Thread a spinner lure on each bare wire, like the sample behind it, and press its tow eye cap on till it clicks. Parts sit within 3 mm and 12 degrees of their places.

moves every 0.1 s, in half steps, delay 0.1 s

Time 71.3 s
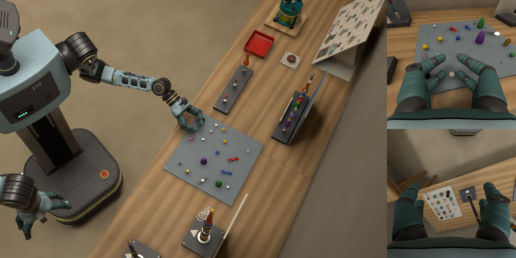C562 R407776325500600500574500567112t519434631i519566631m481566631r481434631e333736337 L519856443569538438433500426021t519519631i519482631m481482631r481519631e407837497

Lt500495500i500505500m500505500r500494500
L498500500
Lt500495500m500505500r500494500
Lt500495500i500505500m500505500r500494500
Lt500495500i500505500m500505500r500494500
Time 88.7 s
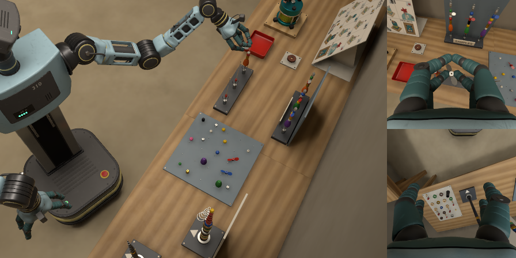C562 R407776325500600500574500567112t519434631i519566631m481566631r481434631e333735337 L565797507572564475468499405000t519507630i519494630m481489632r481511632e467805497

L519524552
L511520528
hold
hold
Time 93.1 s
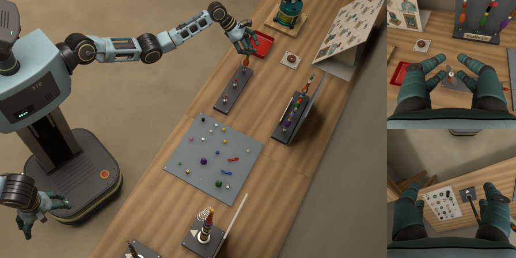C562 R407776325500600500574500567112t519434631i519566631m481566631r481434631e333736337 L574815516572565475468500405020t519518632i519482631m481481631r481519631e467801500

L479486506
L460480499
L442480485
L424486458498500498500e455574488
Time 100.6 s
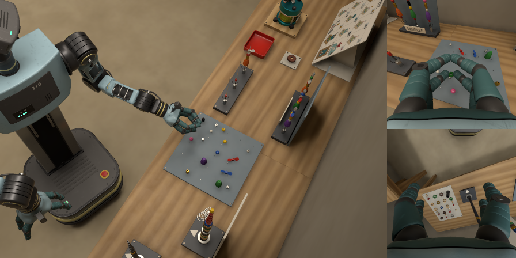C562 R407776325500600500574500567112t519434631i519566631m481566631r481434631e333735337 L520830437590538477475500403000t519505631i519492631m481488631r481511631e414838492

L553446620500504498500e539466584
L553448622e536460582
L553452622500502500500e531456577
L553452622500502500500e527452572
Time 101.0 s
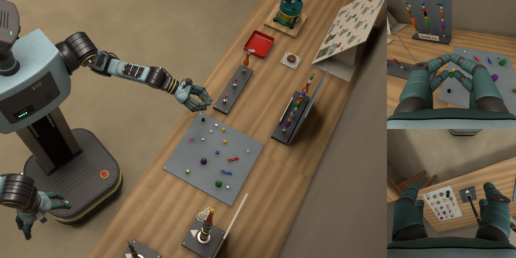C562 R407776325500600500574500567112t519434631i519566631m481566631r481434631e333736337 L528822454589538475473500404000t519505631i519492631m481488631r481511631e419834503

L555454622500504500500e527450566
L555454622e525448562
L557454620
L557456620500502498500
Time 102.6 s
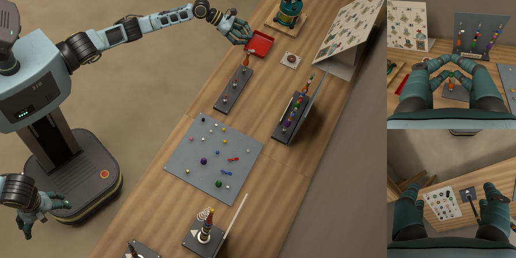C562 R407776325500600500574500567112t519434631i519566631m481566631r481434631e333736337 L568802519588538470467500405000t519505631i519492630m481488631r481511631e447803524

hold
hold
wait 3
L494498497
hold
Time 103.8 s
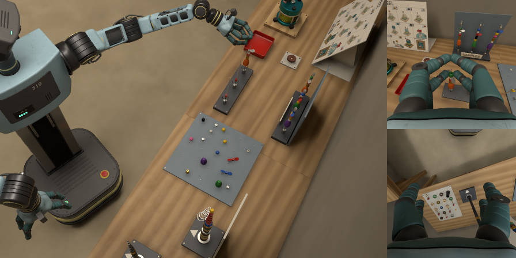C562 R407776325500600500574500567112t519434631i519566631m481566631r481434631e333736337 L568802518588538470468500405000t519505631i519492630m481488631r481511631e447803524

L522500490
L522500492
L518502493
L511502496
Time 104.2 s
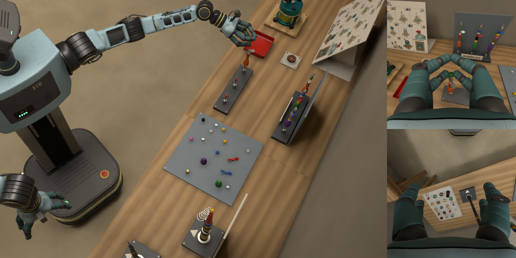C562 R408776325500600500574500567112t519434631i519566631m481566631r481434631e333736337 L572802517588538470468500405000t519505631i519492630m481488631r481511631e449801523

L502502498
L498502500
L498504500
L498506500
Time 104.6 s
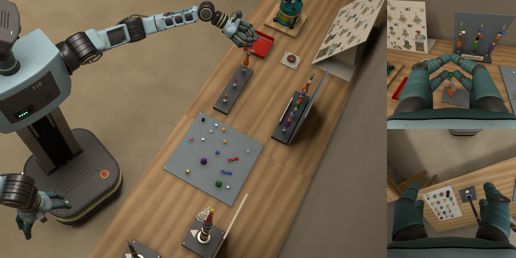C562 R407776325500600500574500567112t519434631i519566631m481566631r481434631e333736337 L573803516588538470468500405000t519505631i519492630m481488631r481511631e451800522

L498508500
L496510501
L496512501
L496516501
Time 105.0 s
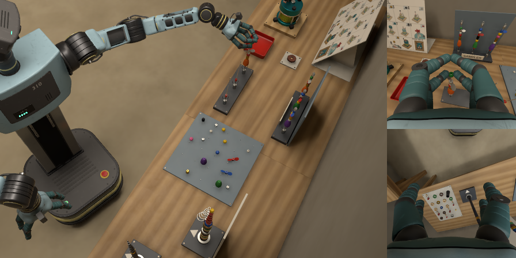C562 R407776325500600500574500567112t519434631i519566631m481566631r481434631e333736337 L573805516588538470468500405000t519505631i519492630m481488631r481511631e450801522

L496522499
L498528500
L498528500
L498522500
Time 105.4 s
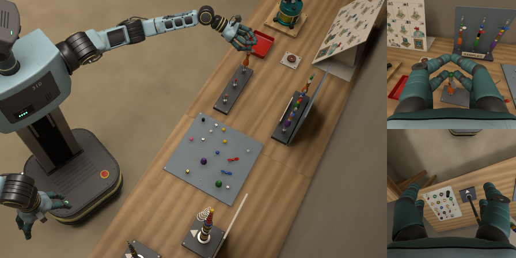C562 R407776325500600500574500567112t519434631i519566631m481566631r481434631e333736337 L573809516588538470468500405000t519505631i519492630m481488631r481511631e450802521

hold
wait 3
L496498501t500500499i500502499m500506498r500495498
Lt500506500i500497500m500500499r500500499
Lt500513501i500490501m500495500r500506500
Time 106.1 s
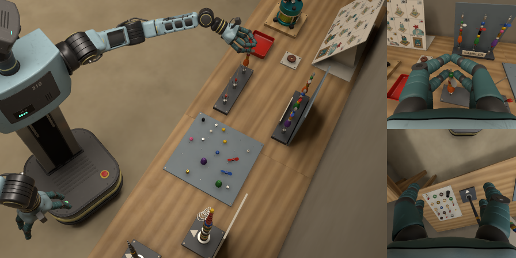C562 R407776325500600500574500567112t519434631i519566631m481566631r481434631e333736337 L573812516588538470468500405000t519505631i519492630m481488631r481511631e450804521

Lt500514501i500489501m500493500r500507500
Lt500509500m500494500r500507500
Lr500504500
Li500499500
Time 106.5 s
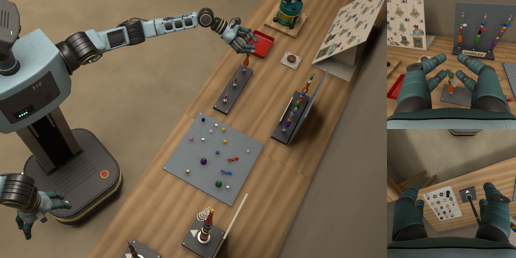C562 R407776325500600500574500567112t519434631i519566631m481566631r481434631e333736337 L573812517588538470468500405021t519519631i519482631m481482631r481517631e450804521

hold
L491494502
L481488505
L463478501
L443468490e453514522
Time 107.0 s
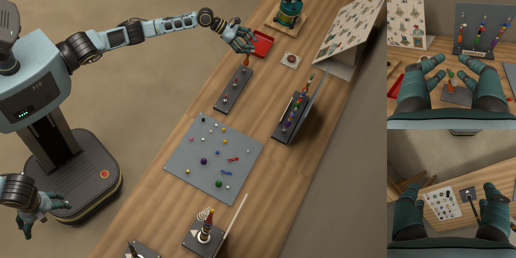C562 R408776325500600500574500567112t519434631i519566631m481566631r481434631e333736337 L571811517588538470468500405023t519520631i519481631m481481631r481519631e448805522

L428462462502504502500e444514526
L420464428502508509500
L421470400504510513500
L426480383505512515500
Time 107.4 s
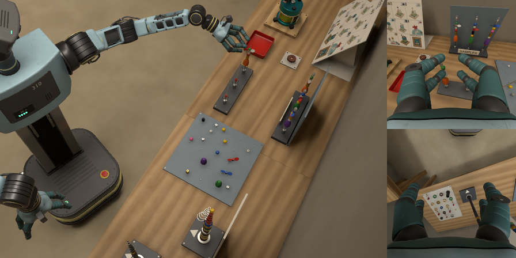C562 R407776325500600500574500567112t519434631i519566631m481566631r481434631e333736337 L562806512587539469467500406023t519520631i519481631m481481631r481519631e441806525

L434490374505514515500
L438498371507514518500e497492508
L441504369507514518500e507486505
L443510368507514518500e515482505
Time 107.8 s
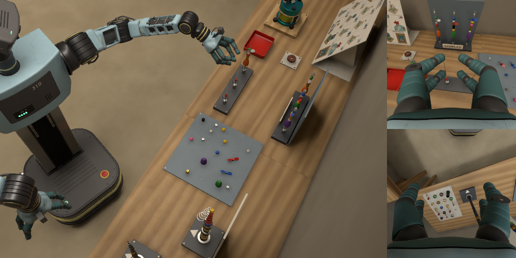C562 R407776325500600500574500567112t519434631i519566631m481566631r481434631e333736337 L549804489580549465460501408023t519520631i519481631m481481631r481519631e437806527

L445518366507514516500e524480500
L449526367507514516500e531478498
L451534369507514516500e538476493
L452542373507514516500e545472490
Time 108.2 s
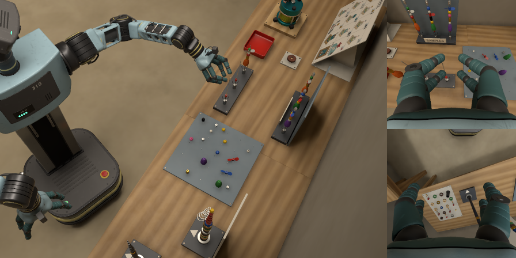C562 R407776325500600500574500567112t519434631i519566631m481566631r481434631e333736337 L542807470574557463454501411023t519520631i519481631m481481631r481519631e440804527

L453552378507514516500e549468487
L456564382507514516500e554462483
L461576389507514516500
L466590398509514516500
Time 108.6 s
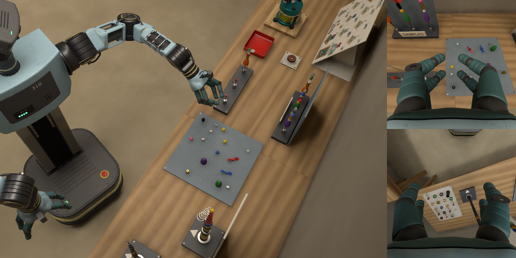C562 R407776325500600500574500567112t519434631i519566631m481566631r481434631e333736337 L533817447564565460447501415023t519520631i519481631m481481631r481519631e450797524

L471604413509514516500
L476616429510512514500e563434467
L483614450506510511500e559428464
L489604472e549438466
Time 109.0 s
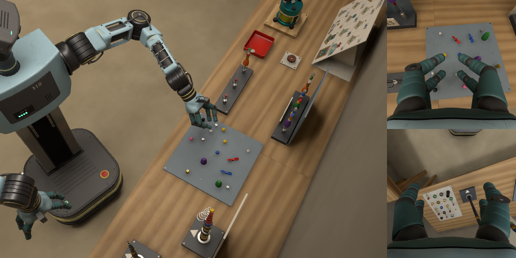C562 R407776325500600500574500567112t519434631i519566631m481566631r481434631e333736337 L529832433557572460442500419023t519520631i519481631m481481631r481519631e458791520

L494580491e529474475
L496554499e508508487
L496530501e499522494
Le496518499
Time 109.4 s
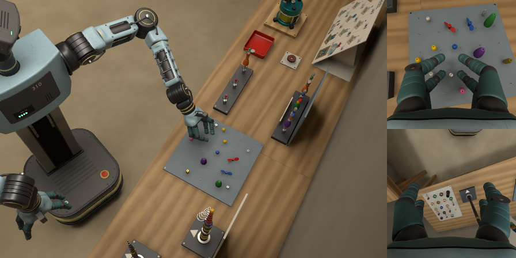C562 R407776325500600500574500567112t519434631i519566631m481566631r481434631e333735337 L528848429554574459440500420023t519520631i519481631m481481631r481519631e463786516

hold
hold
hold
hold
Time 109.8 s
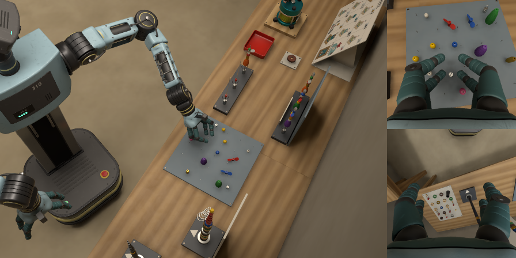C562 R407776325500600500574500567112t519434631i519566631m481566631r481434631e333735337 L528850429553574459440500420023t519520631i519481631m481481631r481519631e463787516

L498498502
Le494522499
Le480556500
Le464590497
Le453610489
Le447616476
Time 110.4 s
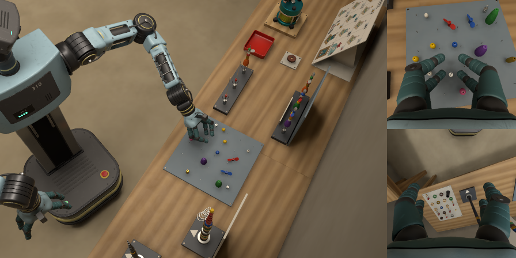C562 R407776325500600500574500567112t519434631i519566631m481566631r481434631e333735337 L528849429553574459440500420023t519520631i519481631m481481631r481519631e460794516

L498498502e446616464
Le444612451
Le444606439
Le444596429
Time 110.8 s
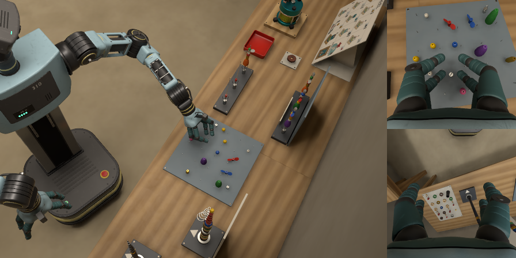C562 R407776325500600500574500567112t519434631i519566631m481566631r481434631e333736337 L528849429553574459439499420023t519520631i519481631m481481631r481519631e449817509

Le457570437
hold
hold
hold
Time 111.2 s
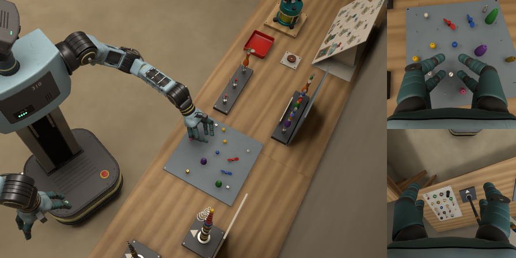C562 R407776325500600500574500567112t519434631i519566631m481566631r481434631e333735337 L528849429553574459439499421023t519520631i519481631m481481631r481519631e443826502

hold
L498502502
L498506502
L498514502
L498520502
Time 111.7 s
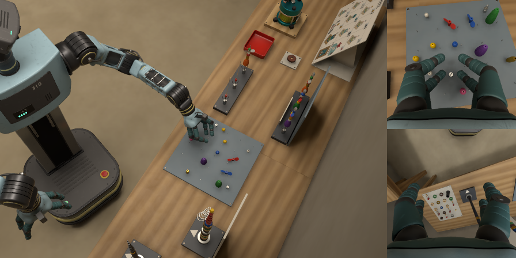C562 R407776325500600500574500567112t519434631i519566631m481566631r481434631e333735337 L528850429553574459440500420023t519520631i519481631m481481631r481519631e443826502

L498524500
L498524500
L498518500
L498512502
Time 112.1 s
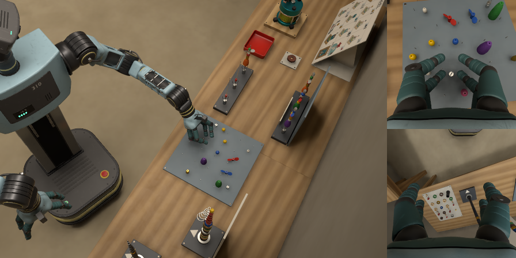C562 R407776325500600500574500567112t519434631i519566631m481566631r481434631e333735337 L528854429553574459440500420023t519520631i519481631m481481631r481519631e442827501

L498506502
hold
hold
hold
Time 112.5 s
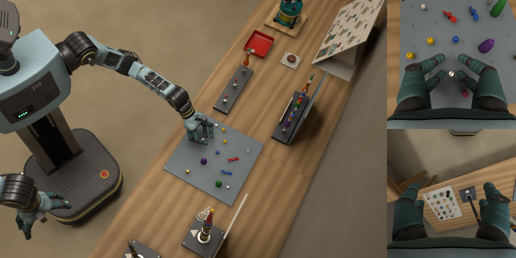C562 R407776325500600500574500567112t519434631i519566631m481566631r481434631e333735337 L528856429553574459440500420023t519520631i519481631m481481631r481519631e441827501

hold
hold
L500498502
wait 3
Lt500495500i500505500m500506500r500495500
hold
Lt500495500i500505500m500506500r500495500
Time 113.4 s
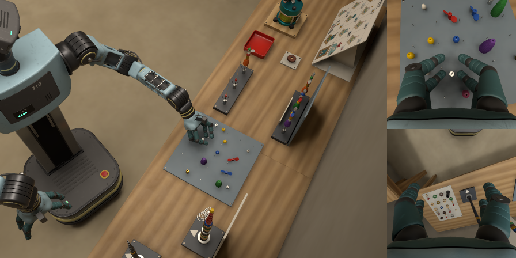C562 R407776325500600500574500567112t519434631i519566631m481566631r481434631e333735337 L528856429553574459440500420021t519519631i519482631m481482631r481518631e441827501

Lt500495500i500505500m500506500r500495500
Lt500495500i500505500m500506500r500495500
Lt500495500i500505500m500503500r500497500
Lt500495500i500505500m500500499r500500499
